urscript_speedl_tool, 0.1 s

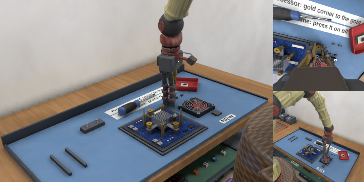R 101 556 1072, 0 100 1, 54 0 84, 16. Camera 596, -2 43 90, 100 4 0

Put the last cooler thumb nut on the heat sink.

speedl(in_tool([0.003, -0.003, -0.042, 0.00, 0.00, 0.00]), a=5)
rq_move(239)
